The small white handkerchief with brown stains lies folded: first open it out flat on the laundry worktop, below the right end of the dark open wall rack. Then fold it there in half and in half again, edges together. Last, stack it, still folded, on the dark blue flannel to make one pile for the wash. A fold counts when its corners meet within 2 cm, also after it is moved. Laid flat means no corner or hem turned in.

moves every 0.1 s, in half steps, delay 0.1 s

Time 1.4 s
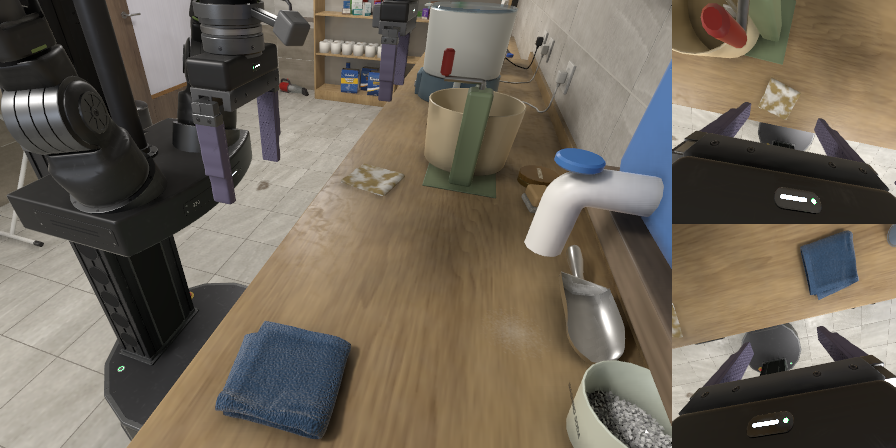C535 R473559358500600500468500405110e393475379 L528552437500600500468500405110e452479474

L485578520499492491500
L483588524498492490474
L483592524496490488500
L483588521495490489484
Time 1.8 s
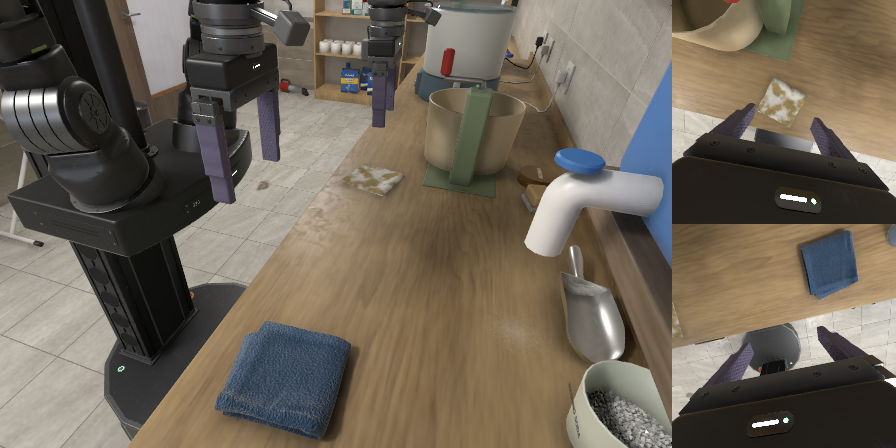C535 R473559358500600500468500405110e393475379 L525569441506600499473500404091e449478480

L485574520497494492500
L487556516498494494500
L492532510499496496500
hold
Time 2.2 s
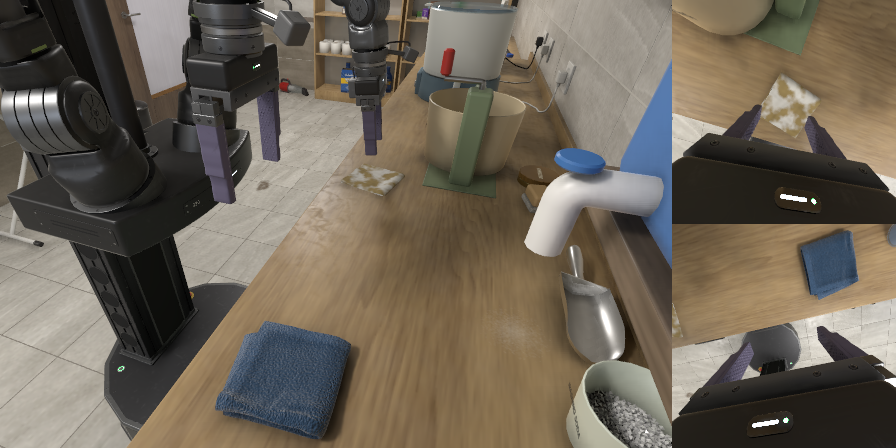C535 R473559358500600500468500405110e393475379 L522586445513599497479500402075e448477482

hold
hold
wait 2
L497498499
L496496501
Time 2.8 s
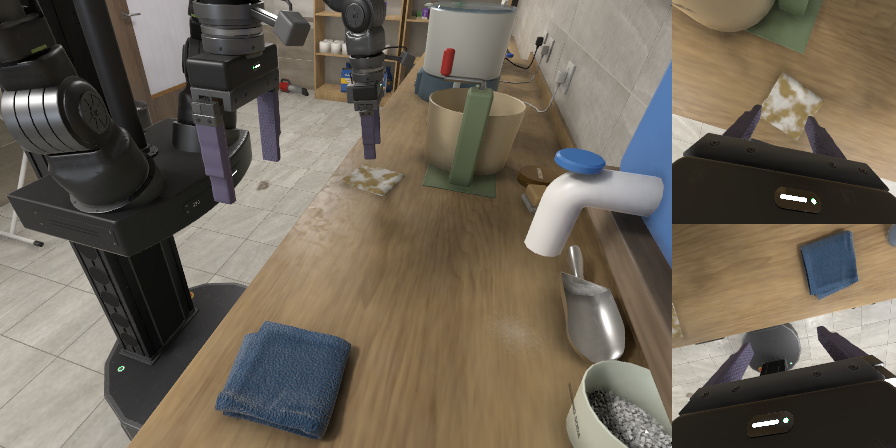C535 R473559358500600500468500405110e393475379 L522587446513599497479500402075e448477482

hold
hold
hold
L506524491
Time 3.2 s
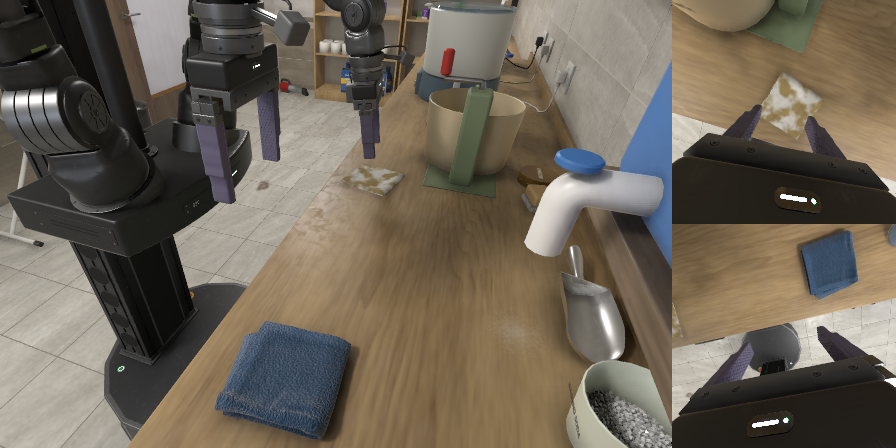C535 R473559358500600500468500405110e393475379 L522587446513599497479500402075e448477482

L512548482
R497500499 L514554481
L511546485
L506534491
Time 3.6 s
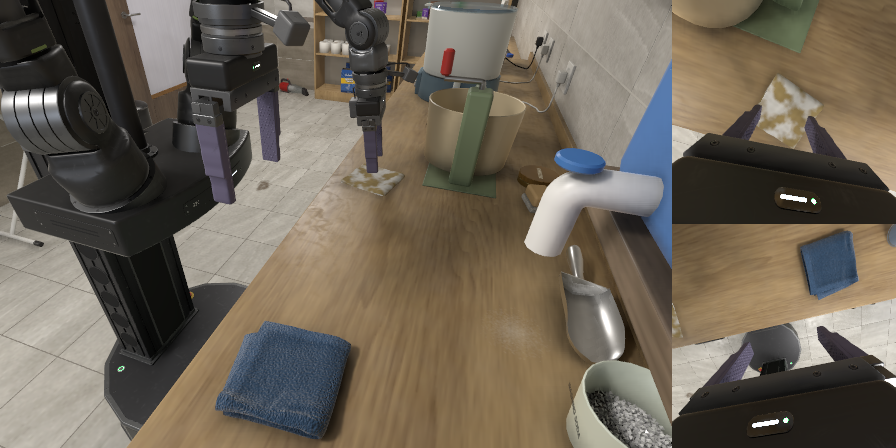C535 R473559358500600500468500405110e393475380 L524595442513599497479500402075e453479475

L502522499
L498516501e503504486
L498512501
L497508499
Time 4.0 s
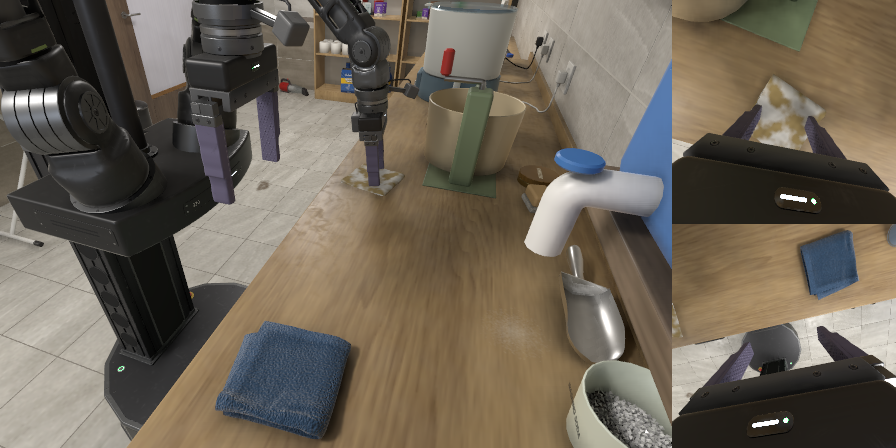C535 R473559358500600500468500405110e393475380 L525601441513599497479500402075e455481470

L498506501
hold
hold
L493502493500508500500
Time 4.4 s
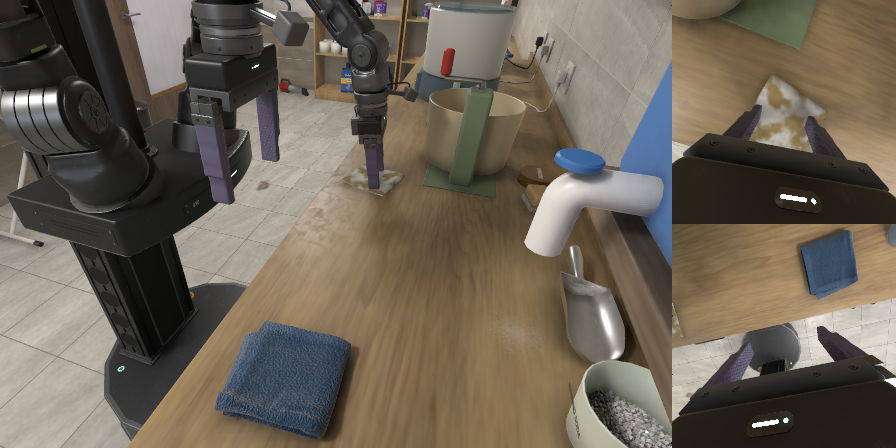C535 R473559358500600500468500405110e393474380 L525603441514599497479500402075e456482469

L489502484500518500500
L486502476499524498500
L485502474497526499500
L482502471498528501500
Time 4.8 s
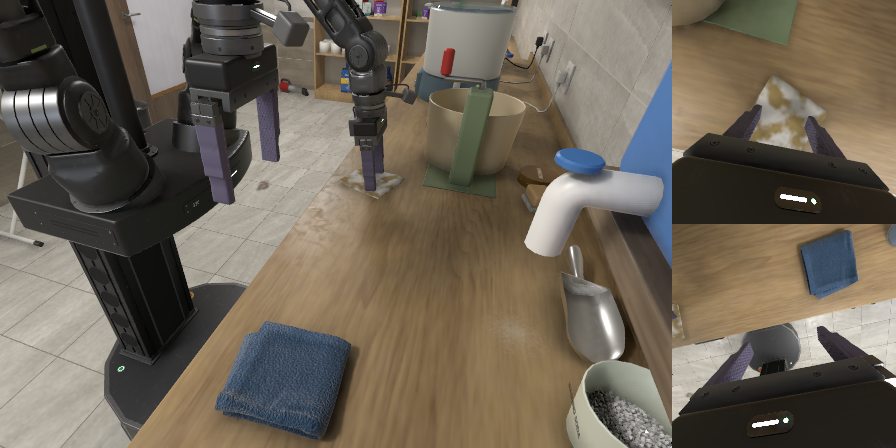C535 R473559358500600500468500405110e393475379 L524603439513599497471501404075e456482470

L482502471500530500500
L481502469500530500500
L480502468498532501500
L480502468498532501500
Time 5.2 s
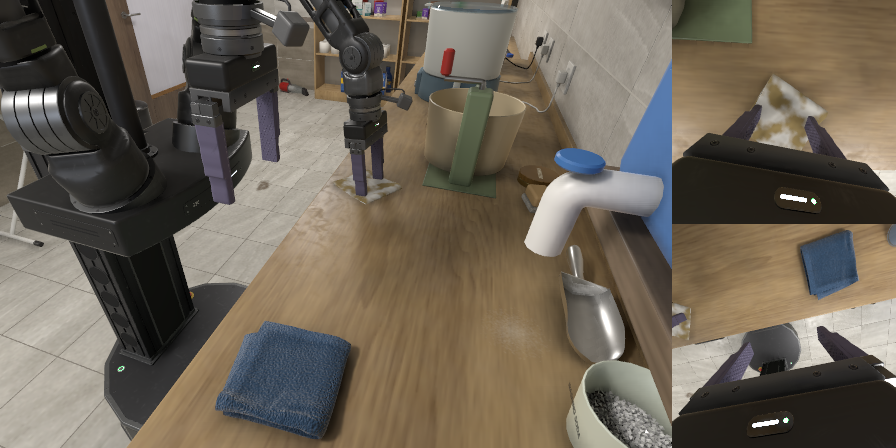C535 R473559358500600500468500405110e393475380 L521603432512599493449501414075e456482470

L479502466500534500500
L478502464500534500500
L479502466498534501500
L480502468498534501500
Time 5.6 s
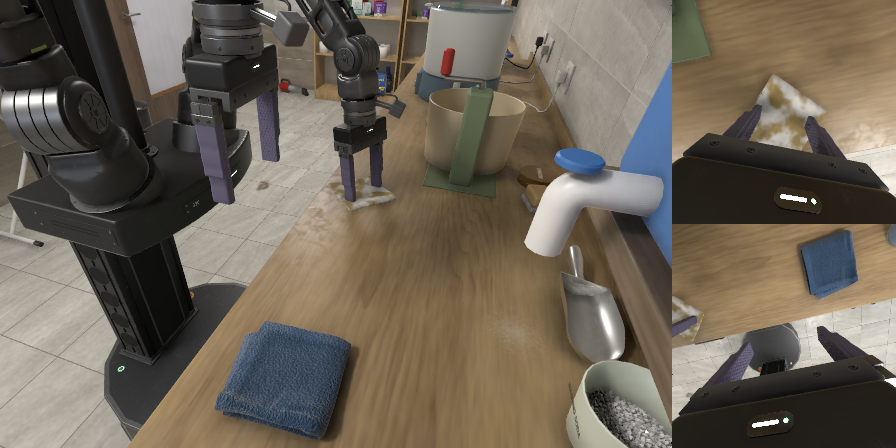C535 R473559358500600500468500405110e393475380 L517603425511599491431501427075e457482470

L477502467498534501500
L477502467500534500500
L477502467500534500500
L478502469498534501500
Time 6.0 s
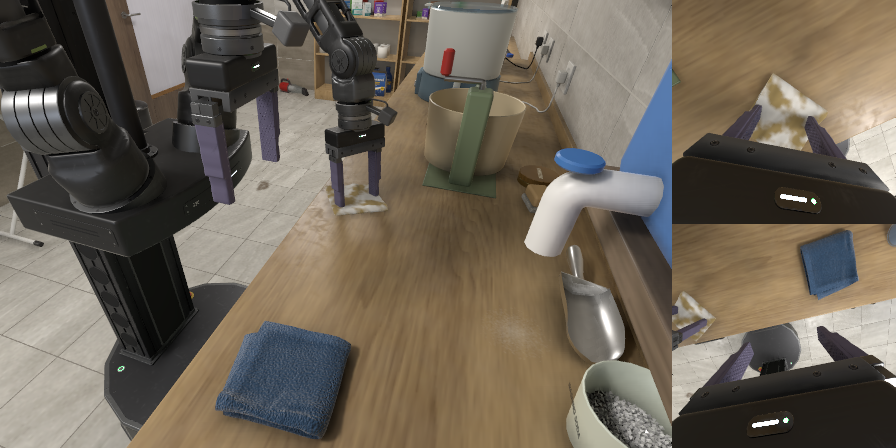C535 R473559358500600500468500405110e393475380 L513603417507599488414501449075e458483469

L478502469498532501500
L478502469498532501500
L477502470498534501500
L478502472500532500500
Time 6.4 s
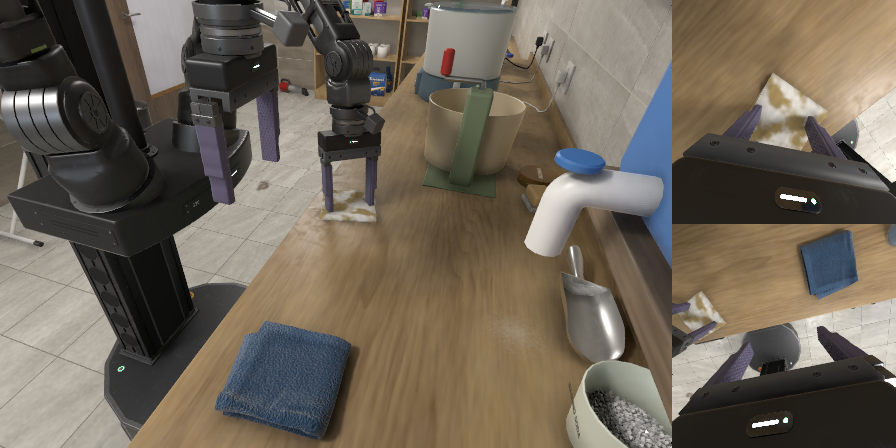C535 R473559358500600500468500405110e393475380 L509603410504599487404500472075e459484468

L481502472500530500500
L484502477498524501500
L488500486498518501500
L491492494
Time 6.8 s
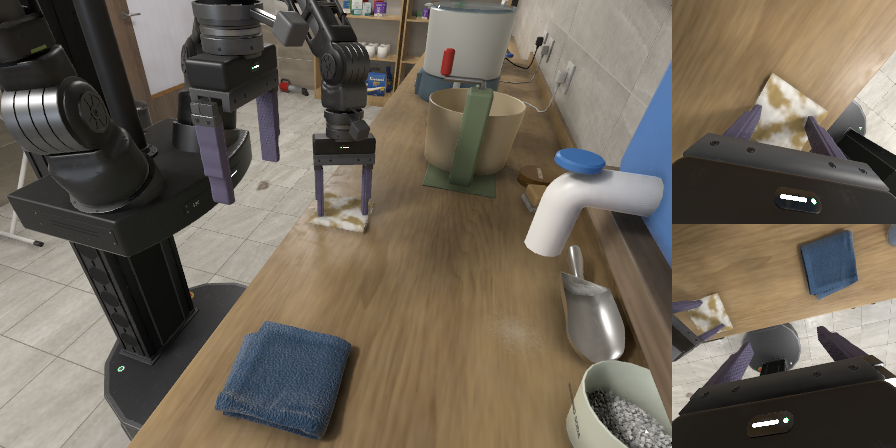C535 R473559358500600500468500405110e393475380 L505603404501599486400500493075e461485466

L494484499
L497474499
L499468503500500500487
L502468520500494500500
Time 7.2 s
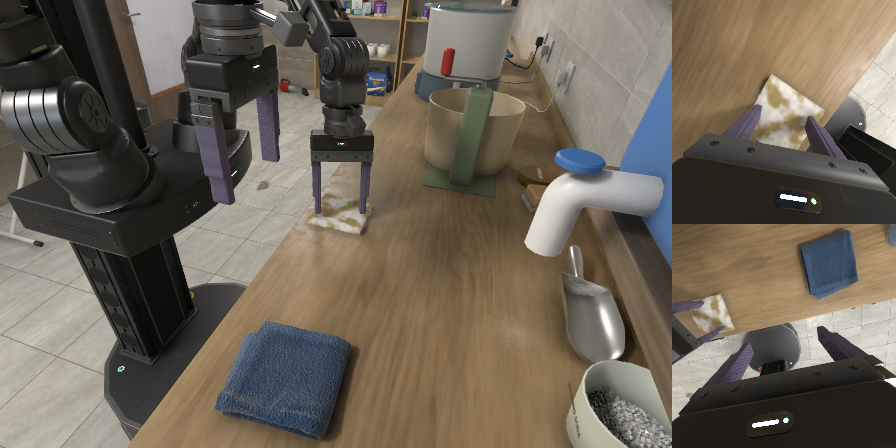C535 R473559358500600500468500405110e393475380 L504600403500599486400500497075e460484467

L508470543500486500475
L516468572500476500500
L523468596500468500474
L525470609500464500500
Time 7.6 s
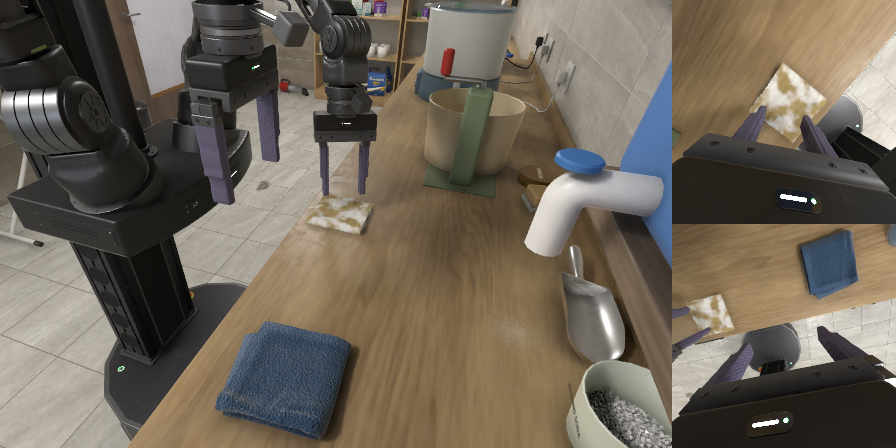C535 R473559358500600500468500405110e393475380 L506593412502599486401500487055e457481476

L523474611501464502480
L521478597501468502500
L516482576500474500500
L508490540502486499500
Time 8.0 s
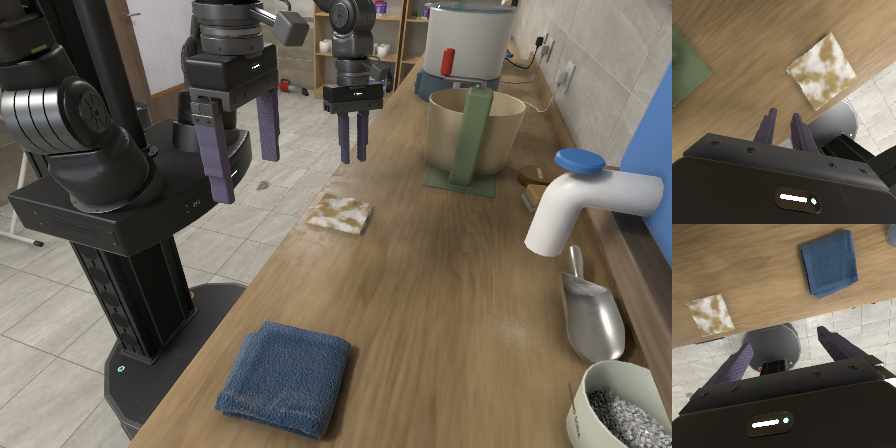C535 R473559358500600500468500405110e393475380 L511588432505599486407500464026e451478491

L502498513
hold
hold
hold
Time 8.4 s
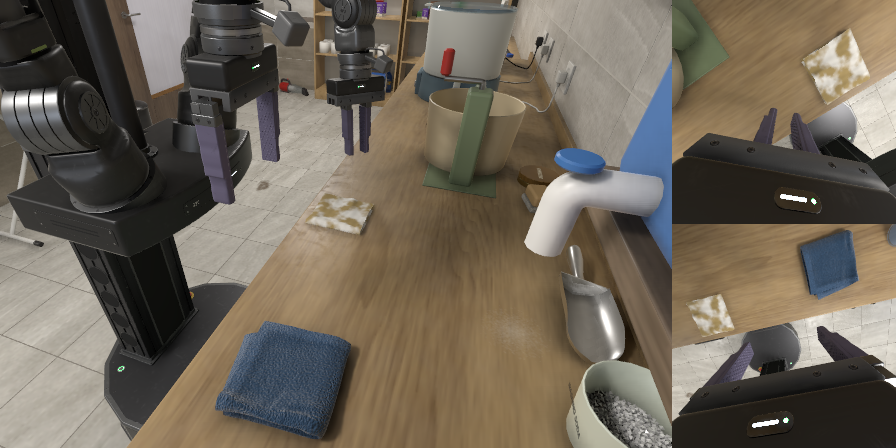C535 R473559358500600500468500405110e393475379 L513586440506599487410500456026e450478494

R501498502499498498500
R507496503502494496500
R515492507503488493500e496504481
R523490508503482491500e494506470
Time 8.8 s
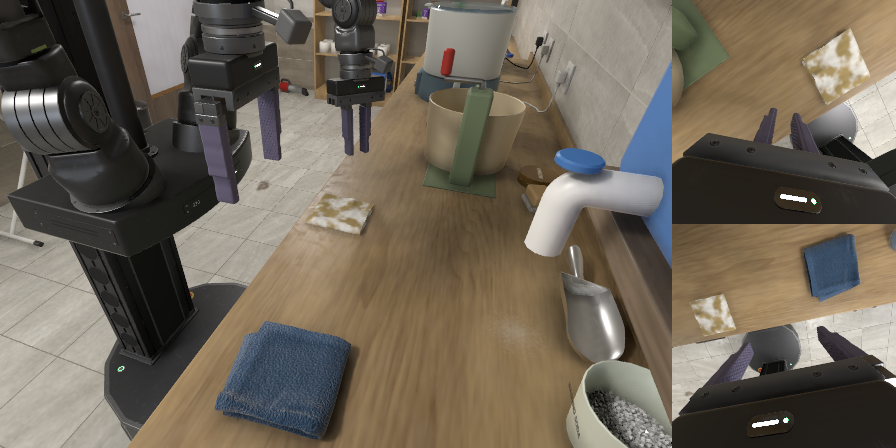C535 R474558359502600501471501404110e393475379 L513586440506599487410500456026e450478494

R531490513506474488500e497508463
R539492517507468485500e501510456
R545494523507464485500e506514449
R550498531507460485500e517516447 L497498502
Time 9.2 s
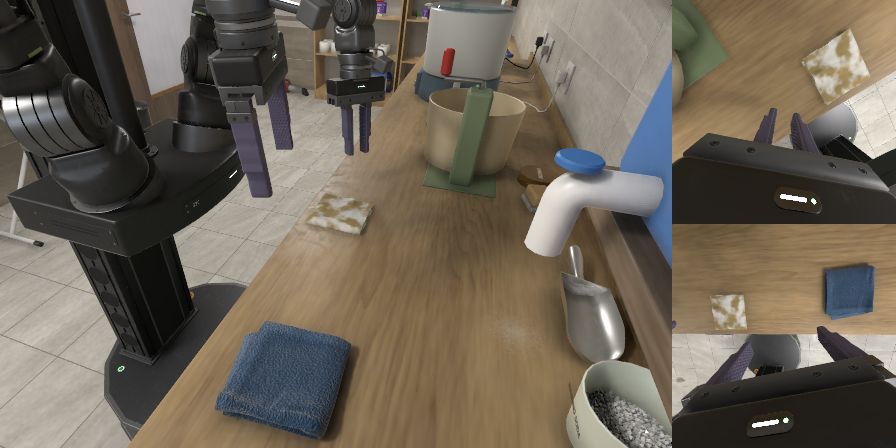C535 R481557361509599506489507401110e392476371 L513586440506599487410500456026e450478494

R555506537509456484500e527520447
R559514547507452485500e539522451
R562522554505450487500e551526458
R563530566504448488500e562526467
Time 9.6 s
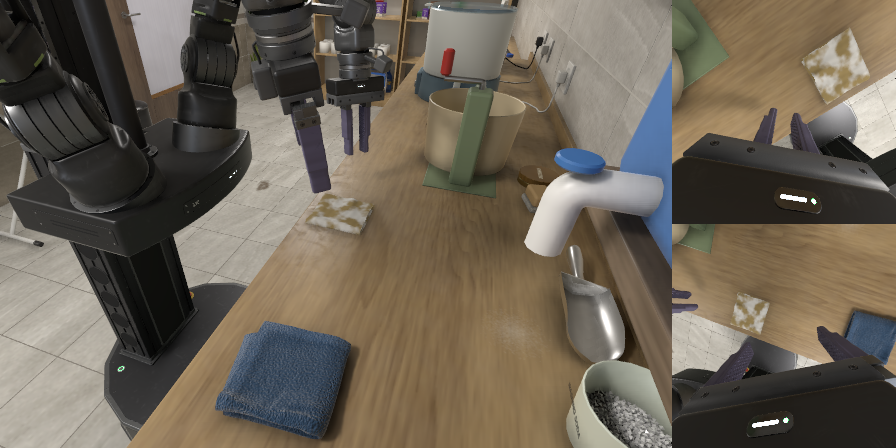C535 R495559370516597517528512405110e399481359 L513586440506599487410500456026e450478494

R558538574502448489500e569526477
R551544581499448491500e574524490
R545550583496450491500e577524503
R536554584494452492500e574522512
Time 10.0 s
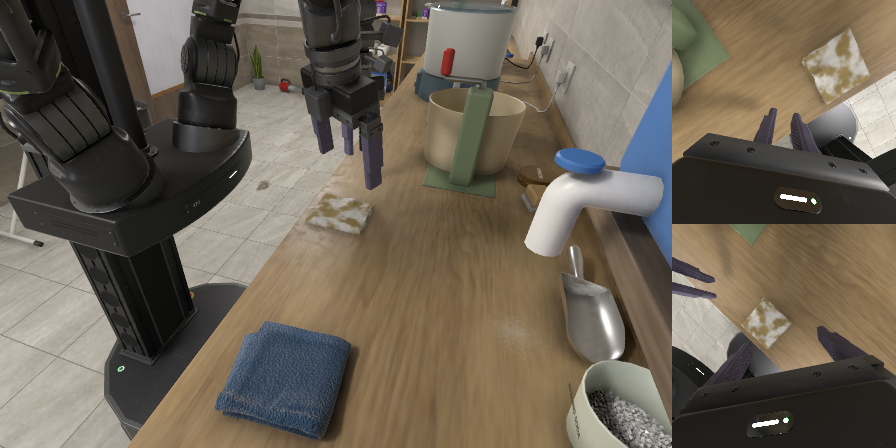C535 R507567385515596523560510421110e415487353 L513586440506599487410500456026e450478494

R530554582494454495500e572520523
R522552577492458496500e565518531
R515548567492462496500e554516533
R508542558492468496500e543514531
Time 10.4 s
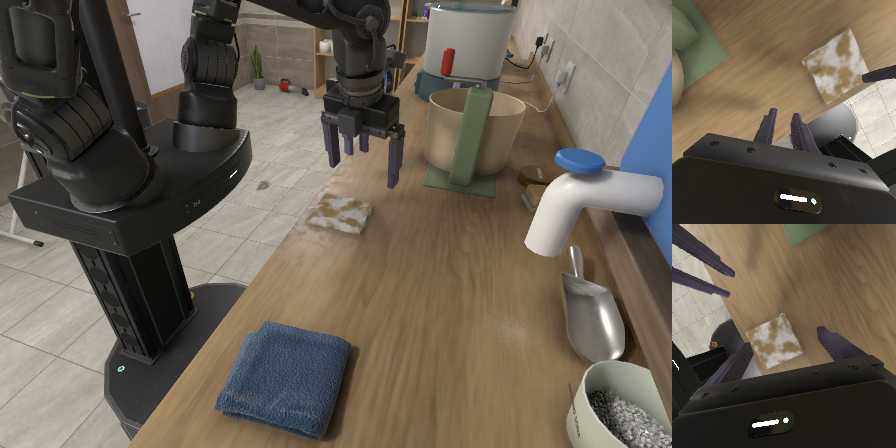C535 R514581404509597523586504450110e431492358 L513586440506599487410500456026e450478494

R505532545493476497500e534510528
R503524532496482498500e525508522
R501514519498490497500
R500504507499496498500
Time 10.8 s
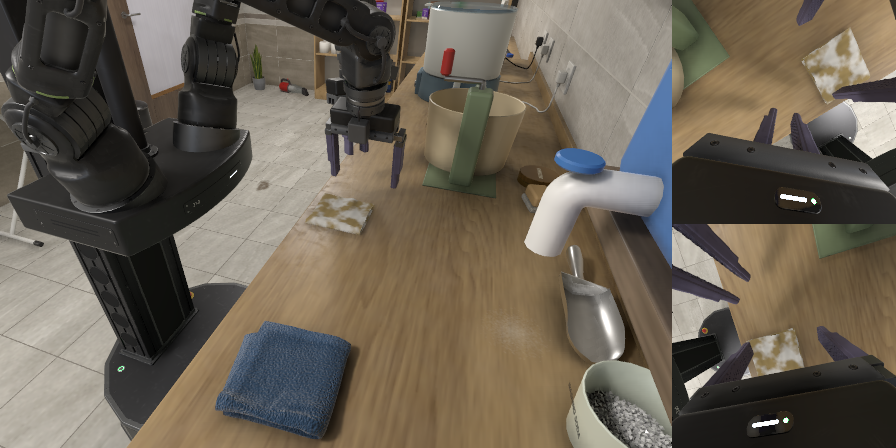C535 R516588413507598520594501466110e439494364 L513586440506599487410500456026e449478494

hold
R497498499
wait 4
R496498501
hold
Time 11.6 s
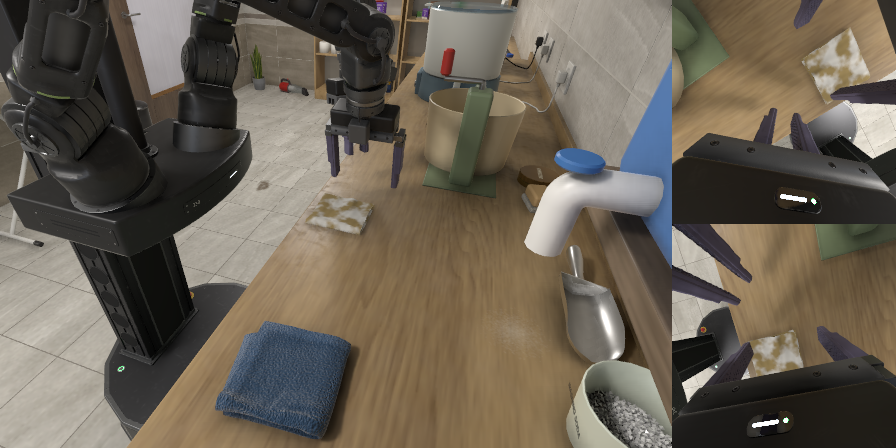C535 R516588414507598520594500466110e439495365 L513586440506599487410500456026e450478494

hold
hold
R497504499500500500483
R497508499500500500466
R497512499
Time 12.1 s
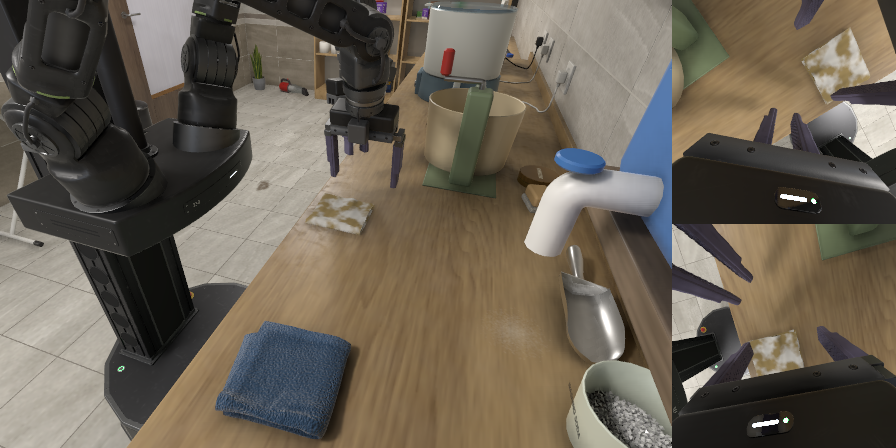C535 R516588414507598520594500466110e439494365 L513586440506599487410500456026e449478494

R497514499500502500460
R497514499500502500461
R497514499500500500460
R497514499500500500462
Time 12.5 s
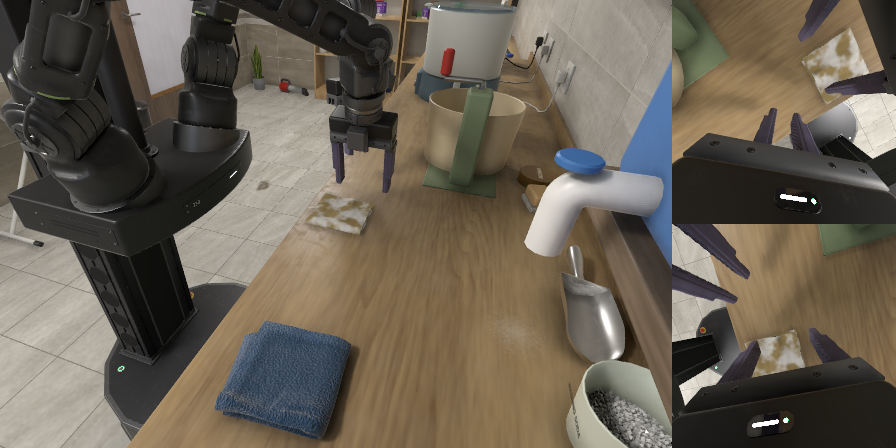C535 R515592414507598520594500466080e440495365 L513586440506599487410500456026e450478494

R497514499500500500460
R497510499499500498463
R498508501
hold
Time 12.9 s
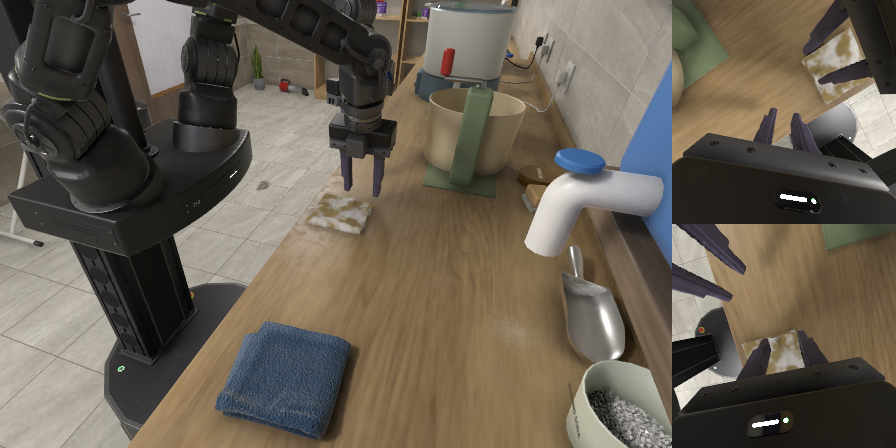C535 R515595414507598519594500466044e441496364 L513586440506599487410500456026e450478494

R497500499
hold
hold
R498510501
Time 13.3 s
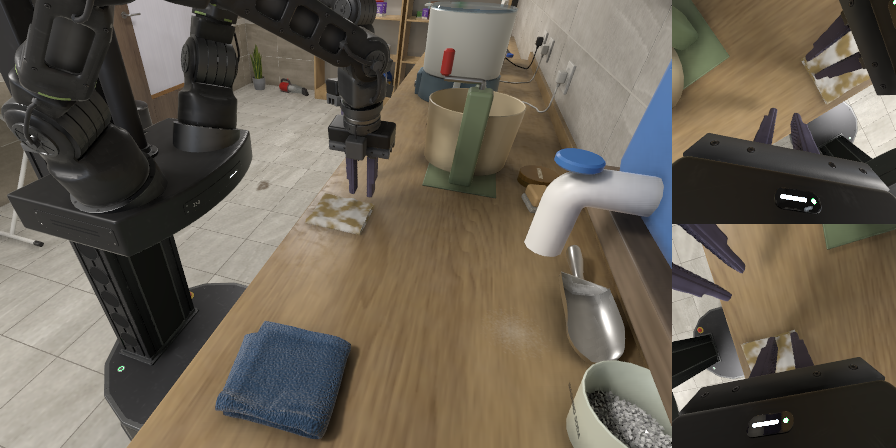C535 R515595414507598519594500466025e441496365 L513586440506599487410500456026e450478494

R498522501
R498526501
R497524499
R497518499
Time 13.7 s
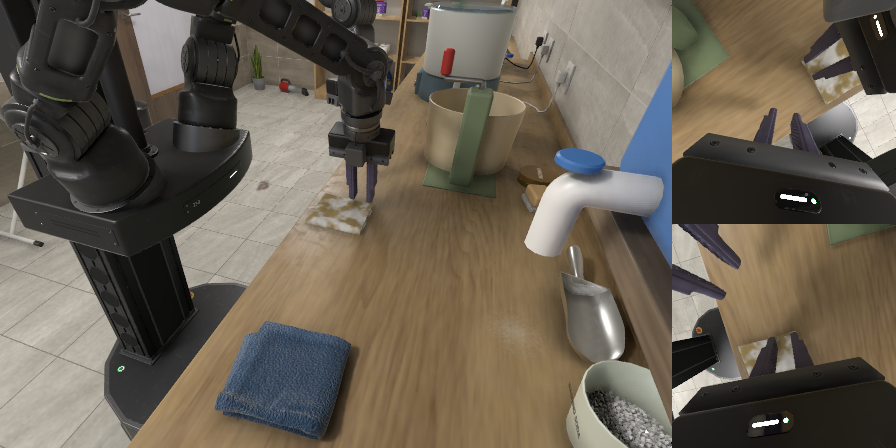C535 R515599414507598519594500466025e442497365 L513586440506599487410500456026e450478494

R497512499
R497506499
hold
R498502501500500500494
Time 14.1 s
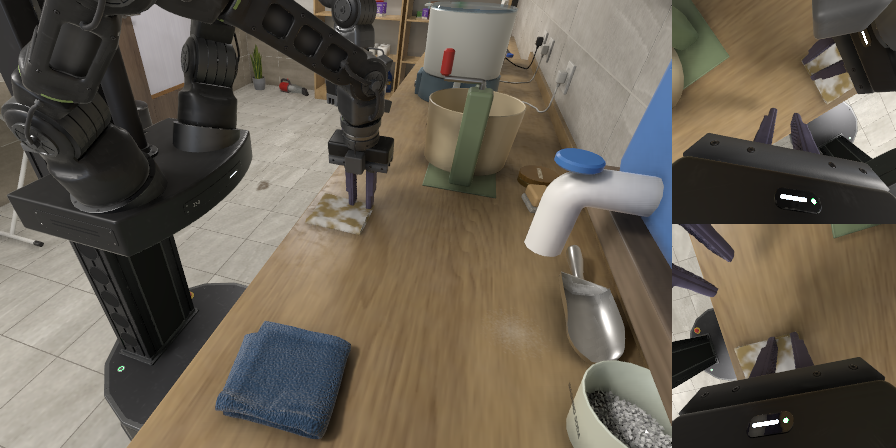C535 R515602414507598519594500466025e443498365 L513586440506599487410500456026e450478494

hold
hold
R496502501
R496502501501500502494
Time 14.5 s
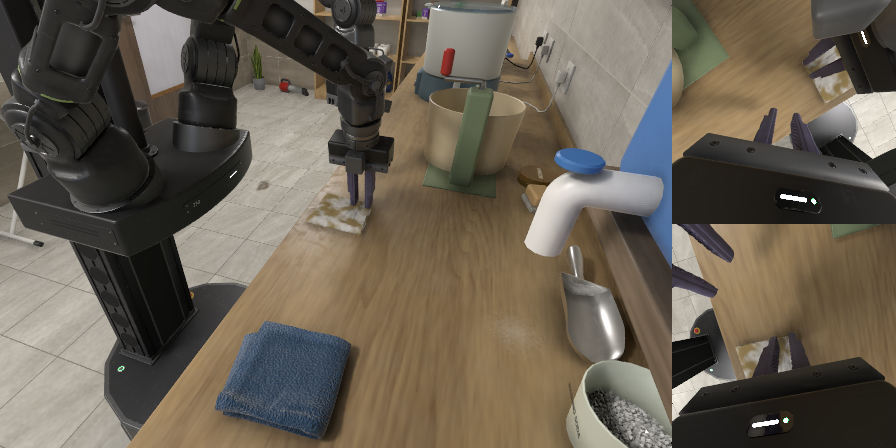C535 R515602414507598519594499466019e443498365 L513586440506599487410500456026e450478494

R496502501
R494502502500500500495
R491502501
R491502501500500500495
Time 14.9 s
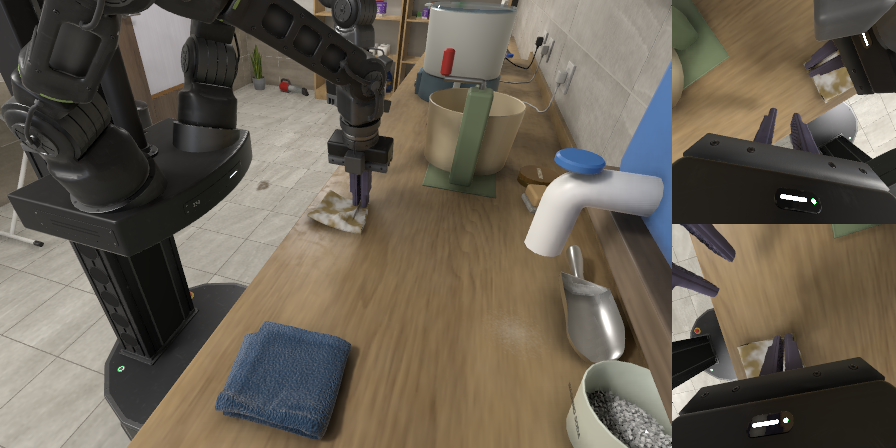C535 R515602414507598519594500466006e443498365 L513586440506599487410500456026e450478494

hold
hold
R496502501
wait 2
R500486493501510502500
R503470483501518502500
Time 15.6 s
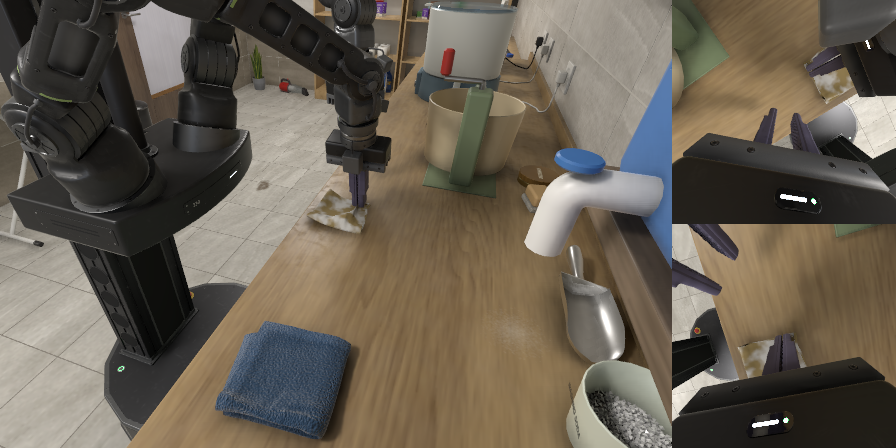C535 R514602414508598519594499466002e443498364 L513586440506599487410500456026e450478494

R507462475500522500500
R508462473500524500500 L497498499500498500500
R506468469500530500500 L499498498
R503474466500534500500 L501498497500496500500
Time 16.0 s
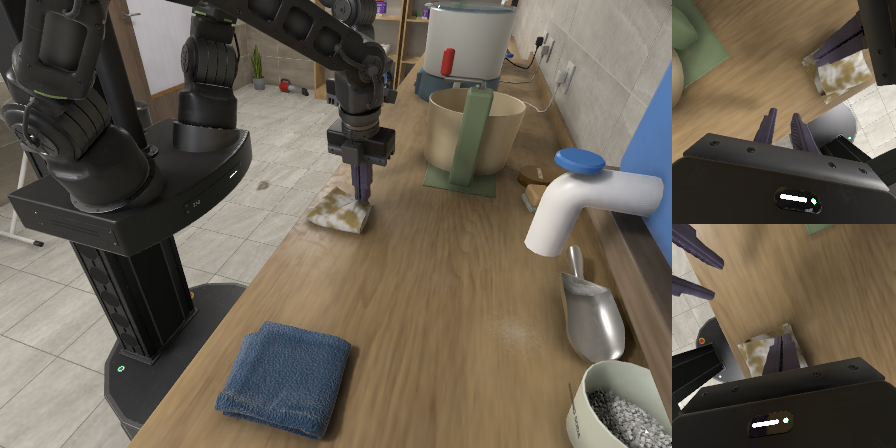C535 R516595409510598518587500451002e439494364 L513586440506599487410500455026e449478494

R503478462502536499500 L501500497500492500500
R502480457502540499500 L501500497500490500500
R500482454501542497500 L502498496500488500500
R498484455501542497500 L504498495500486500500
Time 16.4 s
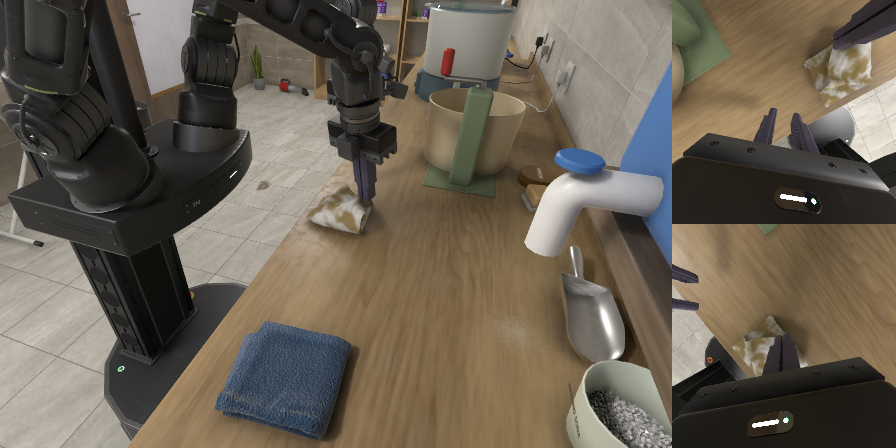C535 R517591402515598516573500432002e433491363 L513586440507599488412500452026e450478493

R494488456501542497500 L504498495500486500500
R490492458502540499500 L507500493499484498500
R488496462502538499500 L510500486499484498500e502500479
R486502466504536499500 L513498476499482498500
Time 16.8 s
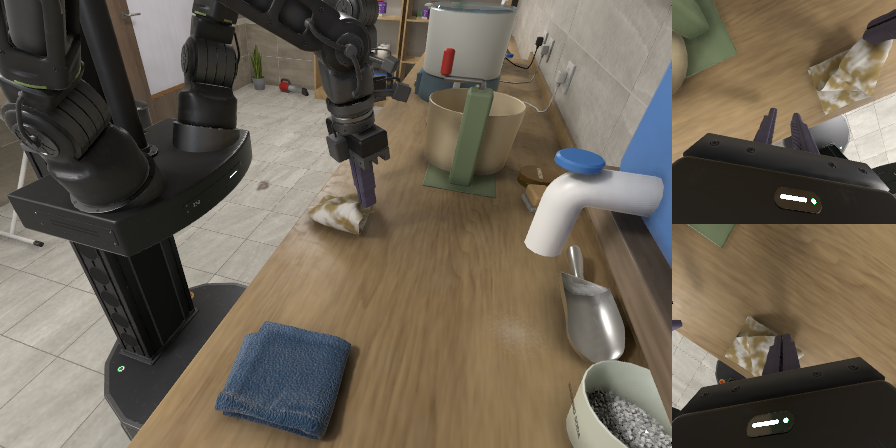C535 R516588391521597511544500410002e427487363 L515586438508599488419500441026e450478492

R486506466507532500500 L518500466498480497500
R486510466508532502500 L522502458495480496500
R487512467511530502500 L524502450494478495500
R487514467514530500500 L526500443495476493500
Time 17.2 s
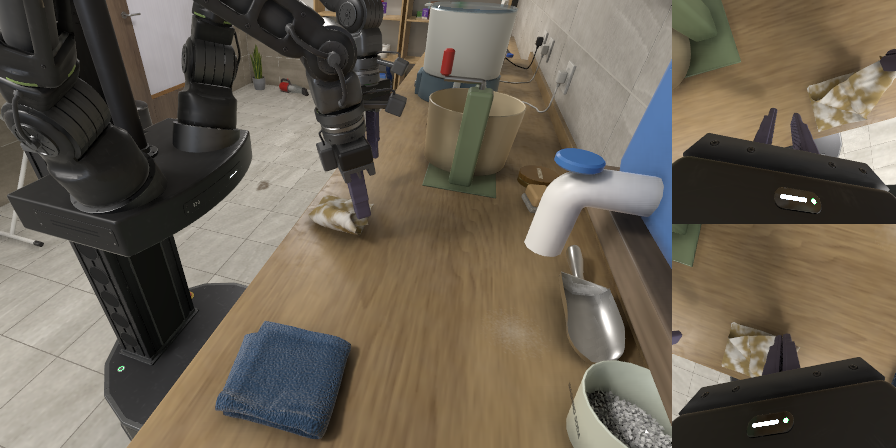C535 R513590383524597509520505402002e423486363 L519586431511599488428500430026e452479485

R484516467514530500500 L523502442497474495500
R484516467516530499500 L521504442498472497500
R480522468518530497500 L520506438499470498500
R476528468521530495500 L517508433499466498500
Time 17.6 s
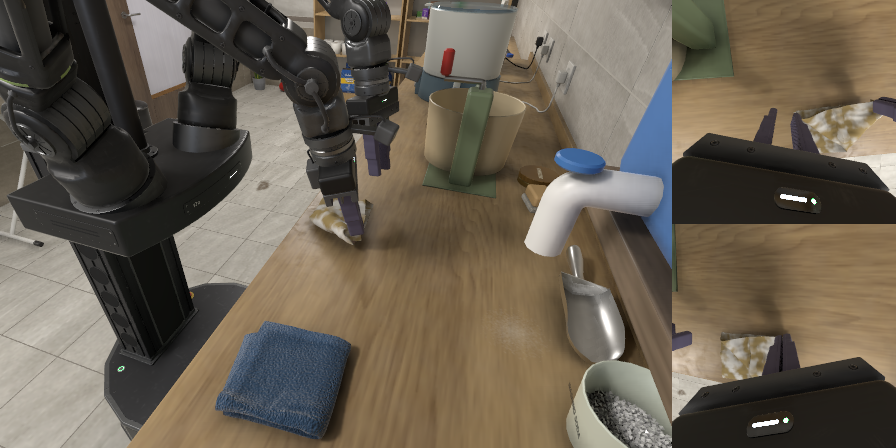C535 R510593376526595515497516401002e419486359 L524587418517598489444500417026e455481473

R473528472521528495500 L512510436499466498500
R475526478518524495500 L508508445499470498500
R485516489512514496500 L504504468499482498500
hold
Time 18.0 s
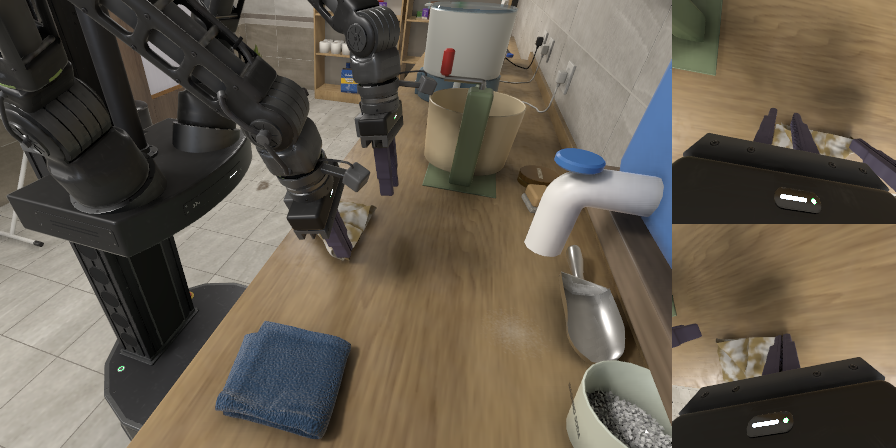C535 R505600369534591523477531408002e415486355 L528589404520598493466500406026e456486458

hold
hold
hold
R498498501
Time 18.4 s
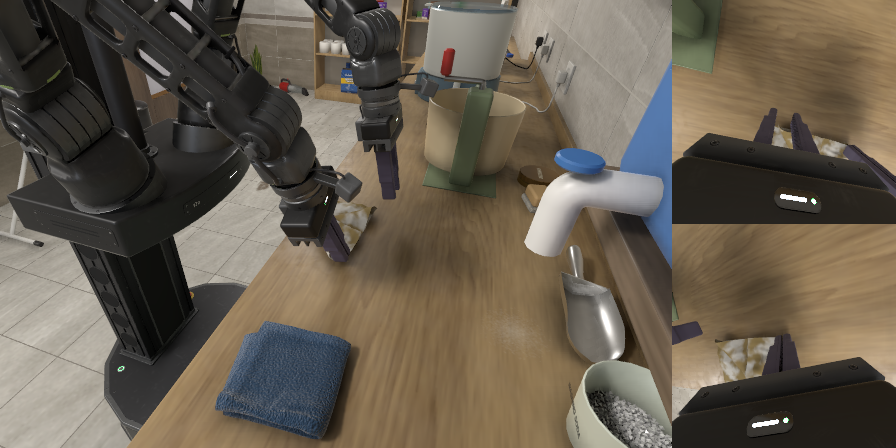C535 R505600369535591524476533409002e414486354 L528590403520598494468500405026e456486457

L486508497
L465524488
L451534483
L454538483
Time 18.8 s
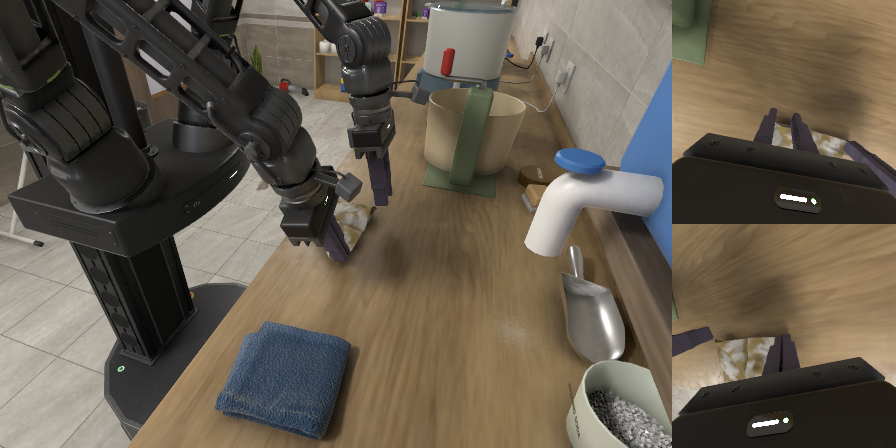C535 R505600369534591524476533409002e414486354 L523593401520598494468500405026e455486456

L468534488
L485528496
L496522501
L499516503
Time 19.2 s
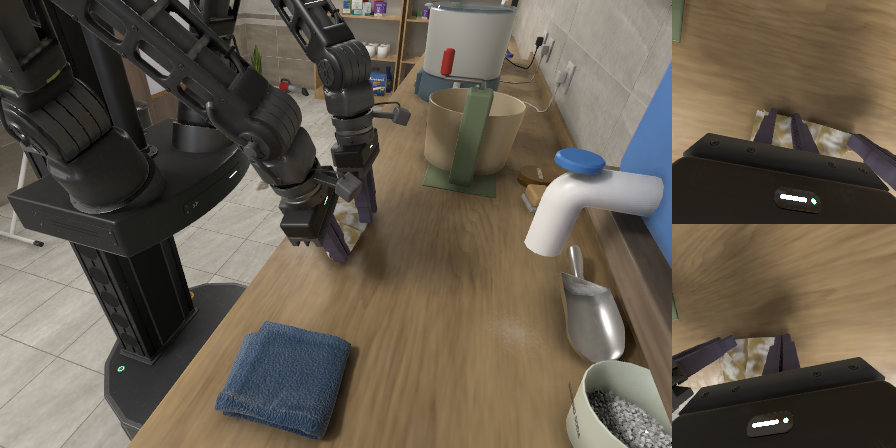C535 R505600369535591524476533409002e414486354 L518601398520598494468501405026e453487452

L499510503
hold
hold
L498502501500500500494
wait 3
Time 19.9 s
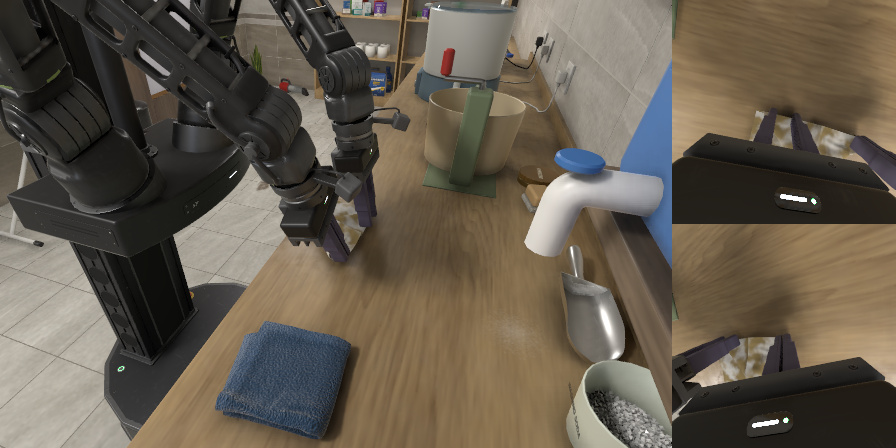C535 R505600369535591524476533409002e414486354 L518602398520598493468500405026e454488452

hold
L499500503500500500497
hold
hold
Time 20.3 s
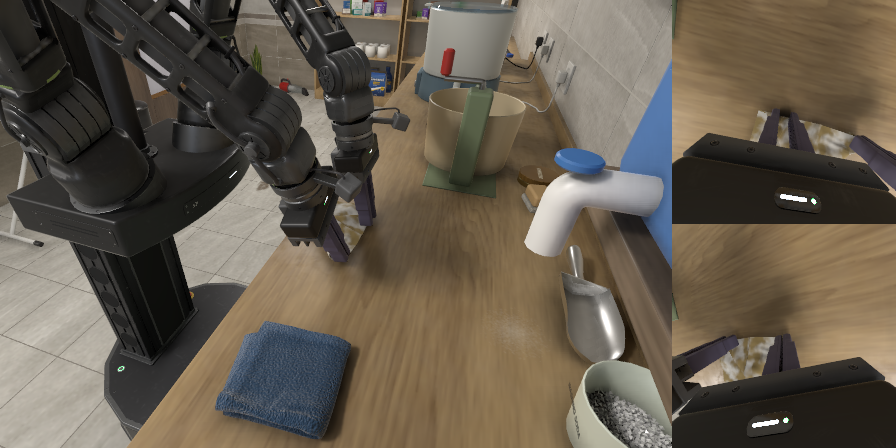C535 R505600369535591524476533409002e414486354 L518602398520598493468500405018e454488452

L498502501500500500496
hold
L497502499500500500495
hold
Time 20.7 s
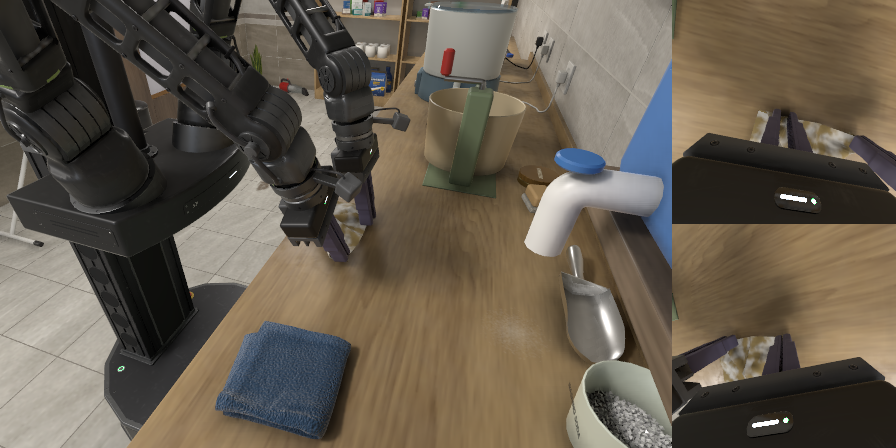C535 R505600369535591524476533409002e414486354 L518602398520598493468500405014e454488452

L499500498500500500495
L499500498
L497502499
hold
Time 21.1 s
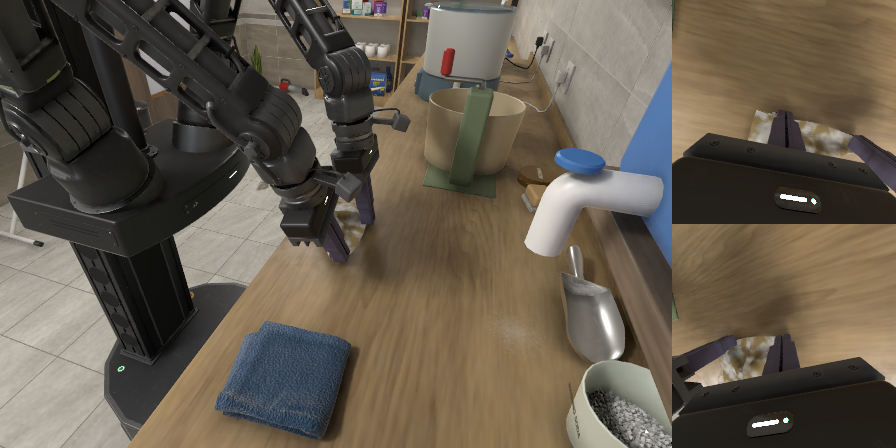C535 R505600369535591524476533409002e414486354 L518602398520598493468500405002e454488451

hold
hold
R492470503489506505500 L492466506488508501500
R485438506478512508500 L485432510480514502500
R481420511474514508500 L481410518478516500500
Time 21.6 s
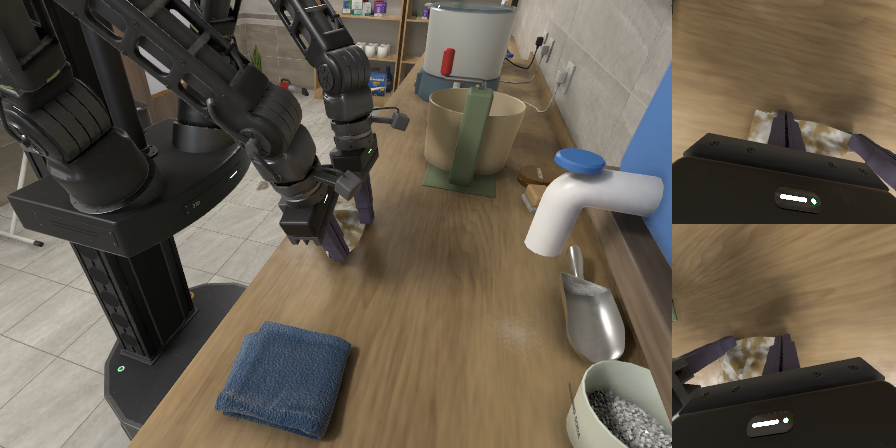C535 R504598369534592521474530408002e413485356 L517600397520598490466497406002e454486455

R478418508480512509500 L480408516481514501500
R479418505489508505500 L477412513
R478422508497502502500 L475418513
R475422510499498503500 L473418514500498500500
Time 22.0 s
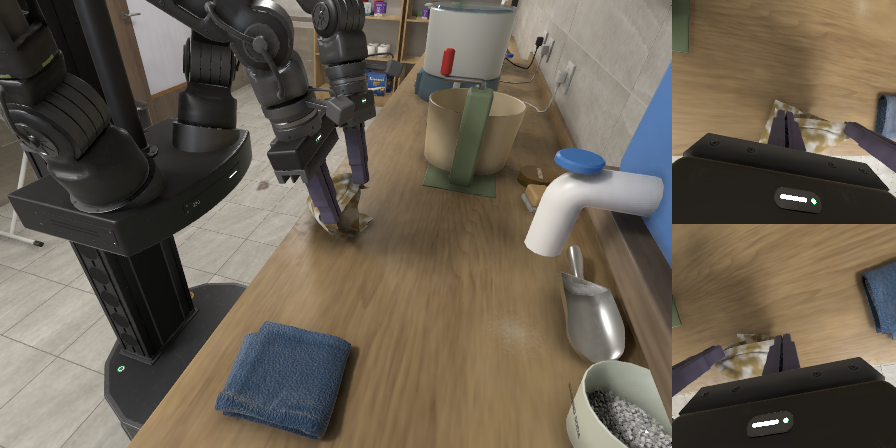C535 R501583370530595505465516408002e403479364 L513583400518595476458485411002e450479474

R473420514499496503500 L473420517501496502500
R471424518 L469426519501496502500
R470430516501496502500 L466432518501496502500
R465440517501494502500 L462442519501496502500
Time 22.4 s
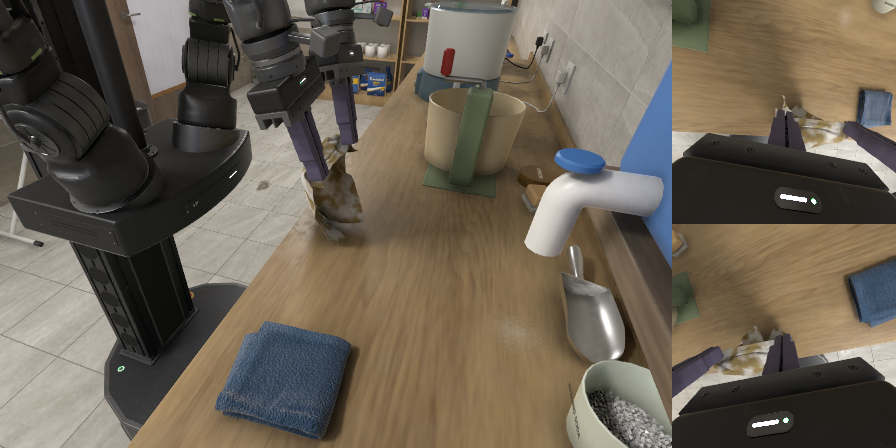C535 R495563373529596505466515407002e393478366 L506563404518595476460484410002e444476484

R460450520501494504500 L458454520502496503500
R449462525502496506500 L445464526505496507500
R440470532504496509500 L433470534505498511500
R427474536506496515500 L424474538506498515500
